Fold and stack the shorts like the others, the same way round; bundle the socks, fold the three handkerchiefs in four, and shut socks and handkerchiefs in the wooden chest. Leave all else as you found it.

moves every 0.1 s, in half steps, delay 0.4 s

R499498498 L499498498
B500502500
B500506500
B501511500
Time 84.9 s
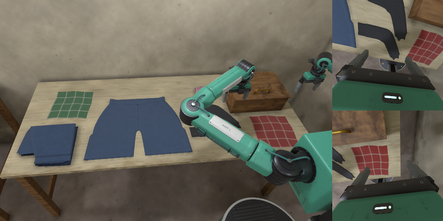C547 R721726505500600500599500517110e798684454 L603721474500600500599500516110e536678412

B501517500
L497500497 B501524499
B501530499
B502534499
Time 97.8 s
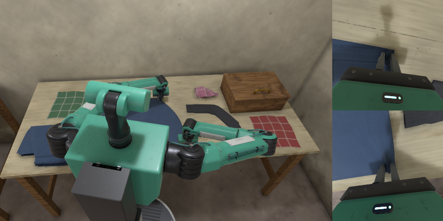C547 R541791438500600500599500511011e620710396 L500790544497597526599500511012e432713474

R496502500500500500497 L496504500
hold
hold
hold
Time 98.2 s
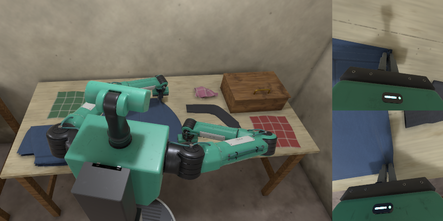C547 R541791438500600500599500511006e620711396 L499789544497597526599500512008e431712474

hold
R497502497500498500490
hold
R497502499500500500500
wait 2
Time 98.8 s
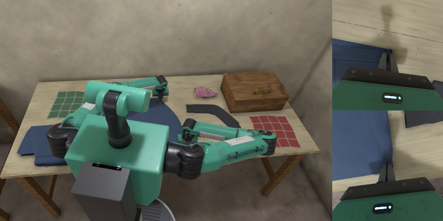C547 R541791438500600500599500511002e620711396 L499789544497597526599500511008e431712474

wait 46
R497500499
R497498497 L495500498
R495492498 L495496498
R493482498 L493488498
R493474498 L491478499
R492466497 L491468499
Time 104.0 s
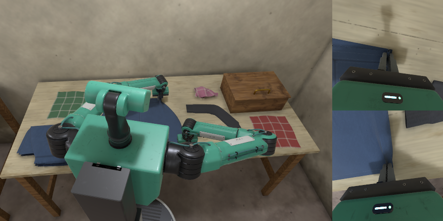C547 R541790438500600500599500511002e620711396 L499789544497597526599500511008e431712474

R490462497 L492464497
R489456500 L490460497
R491454499 L489460500
R493470498 L494472500
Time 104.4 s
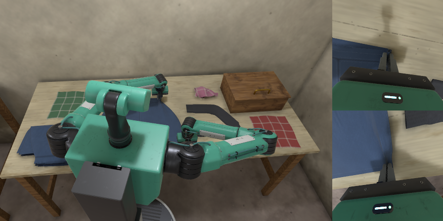C547 R540787438500600500599500511002e620710397 L498787544497597526599500512007e429711475

hold
hold
hold
L497498497
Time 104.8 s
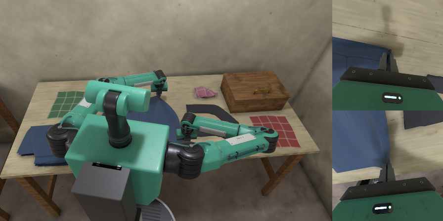C547 R539778438500600500599500511002e621707397 L497779544497597526599500512007e425707477

hold
R497498497
R495498498
hold
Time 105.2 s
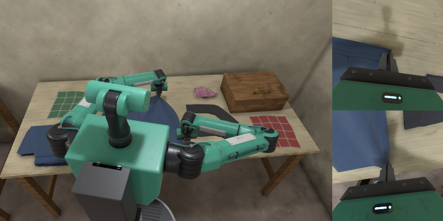C547 R539778438500600500599500511002e621706398 L497779544497597526599500512007e425706477

hold
hold
hold
R486474497 L493488498
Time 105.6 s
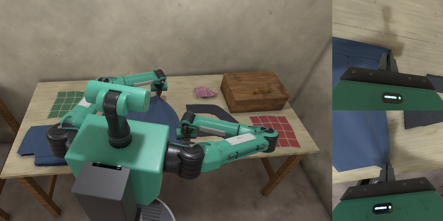C547 R538778438500600500599500511002e620706398 L497779544497597526599500512007e425706477

R473450495 L489480498
R466440496 L486476497
R466442496 L486478497
R466444494 L486478497
R464448495e482478541 L488480496
R462452495 L486480497
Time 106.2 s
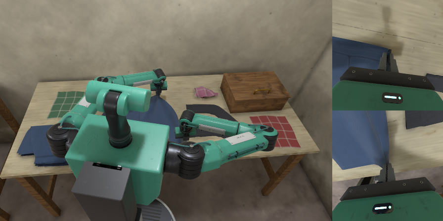C547 R536772437500600500599500511002e620705400 L496777544496597526599500512007e423705477

R460454496 L484482498
R459456494 L484484498501500497500
R459458494 L487484494500500496500
R457462493 L485484495500500496500
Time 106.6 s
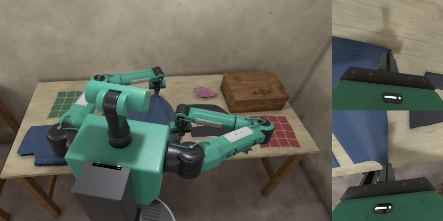C547 R528761437500600500599500511002e616701408 L494773544497597526599500512007e420703478

R455462494 L486484497500500496500
R453464494 L484486498500500496500
R452466493 L484486498500500496500
R450468493 L484486498500500494500
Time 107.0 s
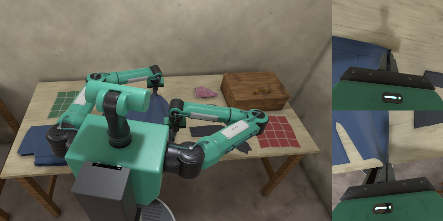C547 R520751436500600500599500511002e611698418 L491769543498597526599499512007e415701479

R448468494 L483486496500500494500
R448472492 L483488496500500496500
R450476493 L484488498503500497500
R468484495 L490492497501500497500
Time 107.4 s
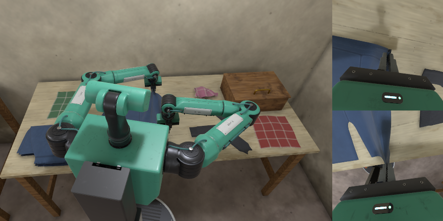C547 R509743435500600500599500511002e600694431 L488766543502596526599495512007e408699480

hold
hold
hold
hold
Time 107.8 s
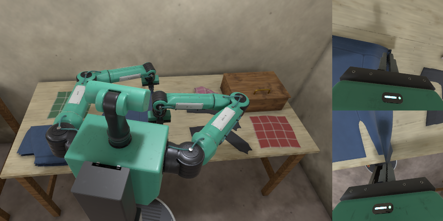C547 R500738434500600500599500511002e592692438 L485764543505596527599492512007e404699480

hold
L497498499
L498498501
hold
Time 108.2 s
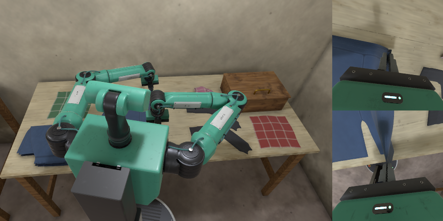C547 R499738434500600500599500511002e590691439 L484764542505596526599491512007e403699480

hold
hold
hold
B499504500
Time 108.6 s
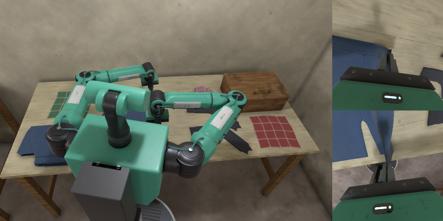C547 R499738434500600500599500511002e590691439 L484764543505596526599491512007e403699480

B496514500
L495498498 B492528500
B488541500
B486551501
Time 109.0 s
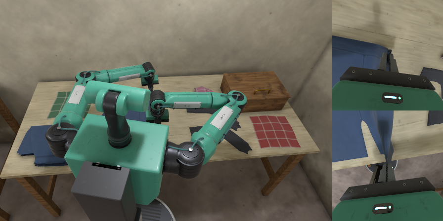C547 R499738434500600500599500511002e590691439 L484764543505596526599491512007e403699480

B484556501
B484557501
B485554500
B487547500
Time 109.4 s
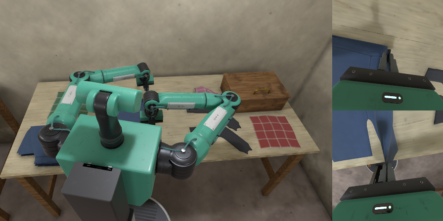C547 R488738432500600500599500511002e579691438 L474764541505596526599492512007e392699478

B489538501
B492525501
B497512500
hold
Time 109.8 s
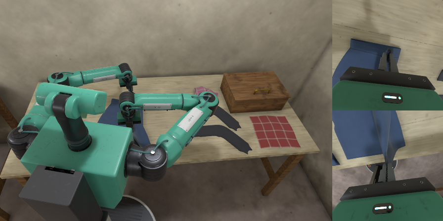C547 R462737429500600500599500512002e554691436 L447764539505596527599491512007e367699475

hold
hold
hold
hold
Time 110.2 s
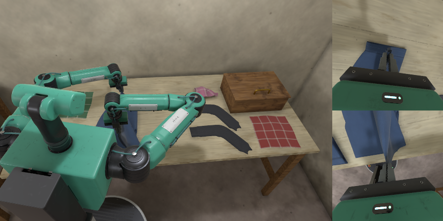C547 R449737428501600500599499512002e542691434 L434764537506596527599491512007e355699474

hold
hold
hold
hold
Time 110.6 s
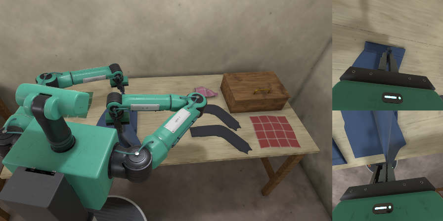C547 R450738428500600500599500512002e542691434 L435764537505596527599491512007e355699474

hold
hold
hold
hold
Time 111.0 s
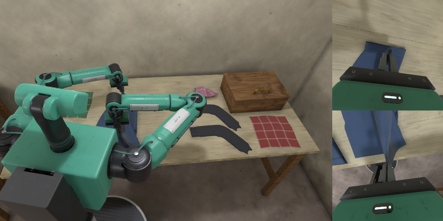C547 R450738428500600500599500512002e542691434 L435764537505596526599491512007e355699474

hold
hold
hold
hold
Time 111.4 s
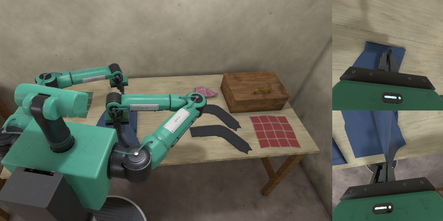C547 R450738428500600500599500512002e542691434 L435764537505596526599491512007e355699474

R470516494500500496500 L492506497502500493500
R443534490503500490500 L483514496501500487500
R428542491501500487500 L477518496501500485500
R433540492501500487500 L480518497502500484500
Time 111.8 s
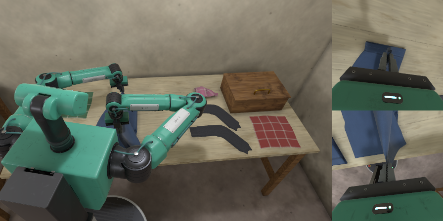C547 R450738428500600500599500512002e542691434 L435764537505596526599491512007e355699474

R440542489502500489500 L486518497502500484500
R446542488503500490500 L490516495502500484500
R451544491503500490500 L490516495503500486500
R455544494502500489500 L488516496503500486500
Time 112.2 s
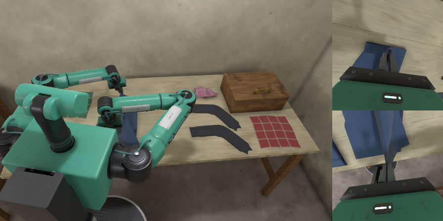C547 R441744427506600500599494512002e528694443 L433767537512595527598484512007e348702473

R457544493502500489500 L490516497501500487500
R461544493501500491500 L490516497502500489500
R463544493502500493500e445510508 L490516497502500489500
R465546492502500493500e442488510 L490518497502500489500
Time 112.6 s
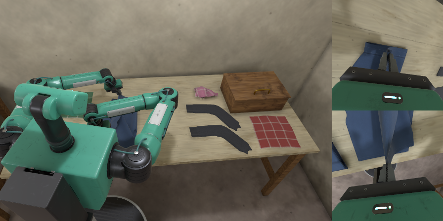C547 R429753425514599502598485511002e509698450 L430771537523593529596473511007e340706472

R467546493501500491500e438490506 L493516498502500489500
R470546494501500491500 L493518498500500489500
R474548495501500491500 L495516498500500489500
R477548496501500491500 L497516497502500489500
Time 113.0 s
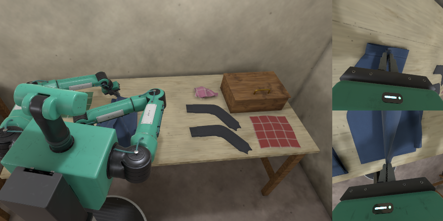C547 R419765424523597503597477511002e491701453 L427776536533590530592463511007e333711469

R479548495502500493500 L497516499502500489500
R483546496502500493500 L496516500503500490500
R492528497502500495500 L499510498
L502500499501500497500
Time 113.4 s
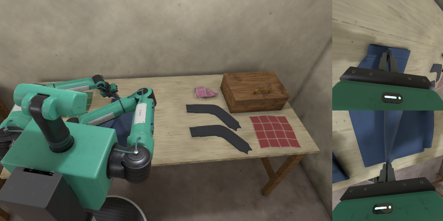C547 R412776423530595503595470511002e479705453 L426780536540586530589455510007e329715467

hold
R501498497 L501498497
hold
hold
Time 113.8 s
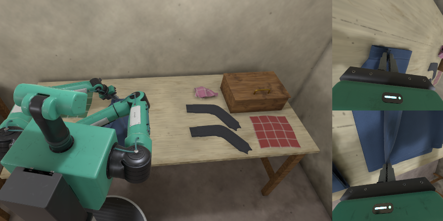C547 R409783423534594504593466511002e474708452 L425783536545584531586450510007e328718465

R503498497
hold
hold
hold
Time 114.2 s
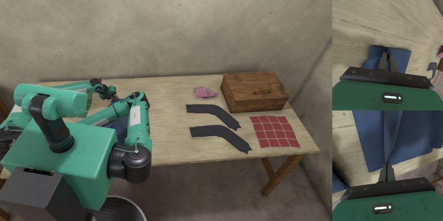C547 R409783423534594504593466510002e474708452 L425783536545583531586450509007e328718465

hold
R490500497 L501498497499500498500
R479500495 L499500498500500496500
R474500493 L497500499
R474500493 L497500499500498496500
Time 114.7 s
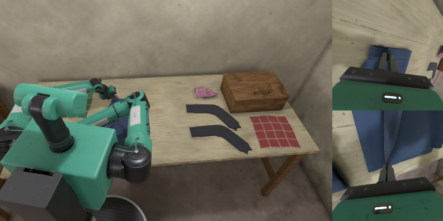C547 R409783423534594504593466511002e474708452 L425783536545583531586450510007e327718465

R476500494 L497498499500498496500
R476500494 L497498499502500495500
R474500495 L497498499502500495500
R474500493 L497498499500500496500
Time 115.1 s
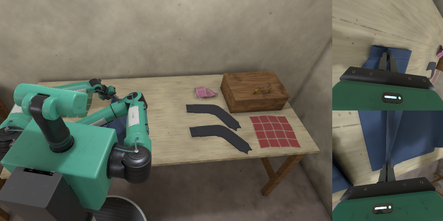C547 R405784423534594504593466510002e469709452 L425784536547582531585448509007e326719465

R474500493 L497498499500500496500
R476498492 L499498498502500495500
R485498493498500501500 L500498500
hold
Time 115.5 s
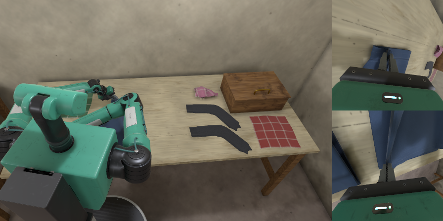C547 R399784422534594505593465510002e464710451 L424784536550580532583445510007e324720463

hold
hold
hold
hold
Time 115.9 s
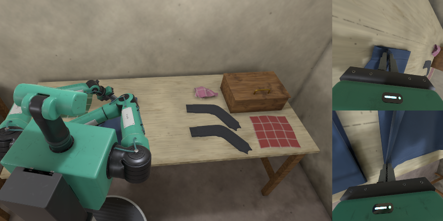C547 R395784422534594504593465510002e461710450 L423784536552579532581442509007e323721463

R500498496500500500510 L502498499500498500506
hold
hold
hold
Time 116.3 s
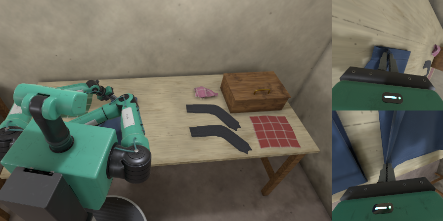C547 R395784422534594504593466510002e461710450 L423784536552579532581442509007e323721463

R502498499498500501511 L499498498500500500513
hold
R499498498500500500512 L497498497500500500514
R499496496 L496498495
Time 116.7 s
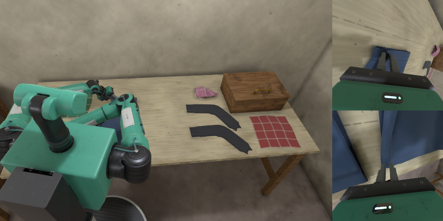C547 R395784421534594504593466510012e460710450 L423784536552579532581442510013e323721463

R497492497 L490496495
R495488498 L481496495
R492482497500500500503 L472496494501500502503
R488474496 L460496492
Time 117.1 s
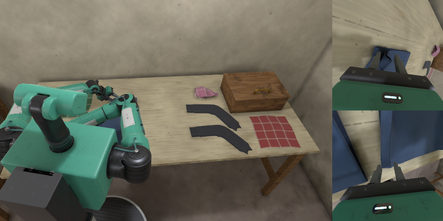C547 R394784421534594504593466511035e460710450 L422784536552579532581442510040e323721463

R488466496 L453494490
R490462495 L458494490
R499454496501500504505 L467490491499502503503
R513446501500500511500 L474484488496502512500
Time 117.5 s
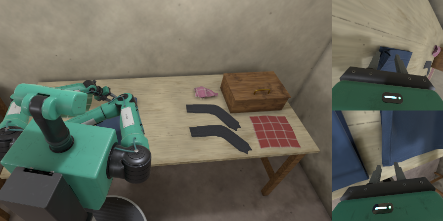C547 R393781421534594504593466511038e459709450 L417784535552579532581443510043e320720461

R530436506498500516503e564478516 L479474484493504520500
R548426507496500519500e586476517 L484464480490504523500
R559424509498500518504e597472514 L485458478490504523504
R563428512498500518500 L489454476490504523500
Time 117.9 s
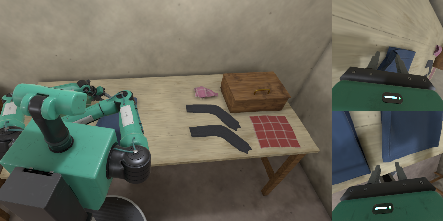C547 R392771421531595504594469511043e461703451 L408782533549581531584446510046e312718458

R561436513498500516500 L493454475490504523500
R558446512498500511500 L497458475490502519500
R556454513499500509504 L499462475489502517504
R555456515500500506500 L501462474487502518500
